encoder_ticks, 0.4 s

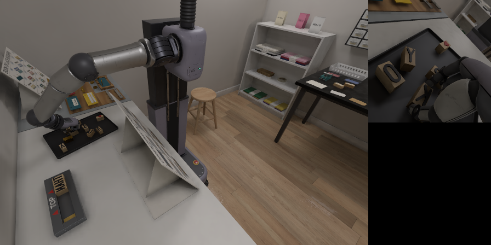R joints 129 84 -71 60 9 -68 157, -112 -555 826, -23 -6 -97, -25 97 0, 19, tips 13 17 104, 12 60 105, 5 37 54, -9 34 50. Torso joints 819. Base. Camera 705 -529 1416, -60 49 -63, 61 79 4
3518,3005,1241,2731,2145,1274,3835,19,13,17,104,12,60,105,5,37,54,-9,34,50,819,0,0,2048

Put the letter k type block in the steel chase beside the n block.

3502,2937,1186,2794,2213,1265,3778,5,14,29,101,14,48,102,5,38,53,-9,35,48,819,0,0,2048
